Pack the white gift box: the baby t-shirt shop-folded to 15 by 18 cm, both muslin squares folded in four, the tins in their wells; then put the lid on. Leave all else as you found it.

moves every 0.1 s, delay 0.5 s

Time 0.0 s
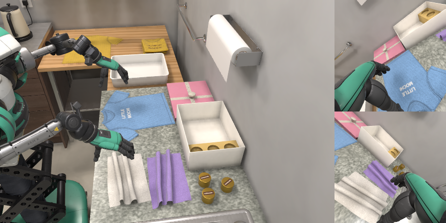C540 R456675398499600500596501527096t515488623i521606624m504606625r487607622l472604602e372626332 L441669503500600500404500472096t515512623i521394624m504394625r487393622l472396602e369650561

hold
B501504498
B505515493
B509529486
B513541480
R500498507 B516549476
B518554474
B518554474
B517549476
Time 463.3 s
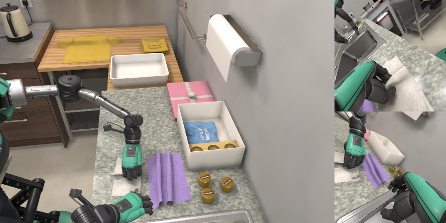C540 R477692354511598518571479567049t515514624i521579625m504579625r487580621l472582609e388643278 L465719413497600501502499600002t516461622i521444624m504442624r488445622l472443609e400662480

L500497500i500502500
L500494500500500499500
L500488500
L499483501499500499500t500497499m500501500e501490504
L499479500
L500477500500500499500l500501500
L500475500500500499500m500501500
L500474501500500499500
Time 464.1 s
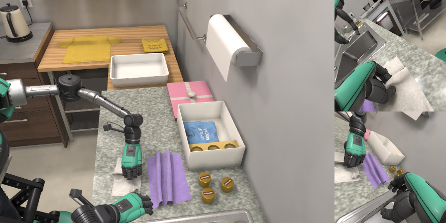C540 R477692354511598518571479567049t515514624i521579625m504579625r487580621l472582609e388643278 L465718413497600501502499600001t516460622i521445624m504442624r488446622l472444609e399661480

L501473501500499499500r500501500
L501473502500498499500i500502499
L502474503500496500500e498486504
L504473505500493500500e497484505
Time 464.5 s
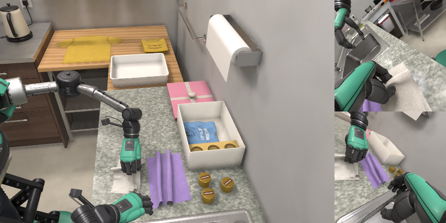C540 R477692354511598518571479567049t515514624i521579625m504579625r487580621l472582609e388643278 L465709413499600500502500600001t516460622i521445624m504443624r488446622l472444609e399657482

L505475507500490500500
L505478507500489500500
L505482507500489500500
L505484507500490500500
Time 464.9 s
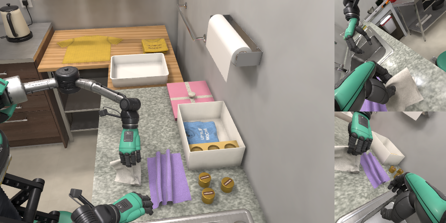C540 R477692354511598519571479567049t515514624i521579625m504579625r487580621l472582609e388643278 L465698414500600500501500600001t516460622i521445624m504443624r488447622l472445609e399653483

L505487506500490500500
L505488505500490500500
L504491504500491500500
L503494504500493500500
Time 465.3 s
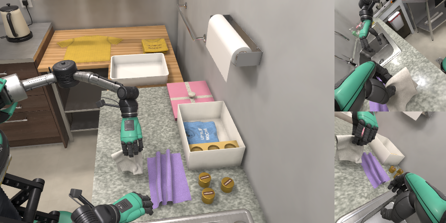C540 R477692354511598519571479567049t515514624i521579625m504579625r487580621l472582609e388643278 L467687417500600500487500599001t516460622i521445624m504443624r488447622l472445609e397647486

L502497503500495500500
L501498502500496500500
hold
L500499500
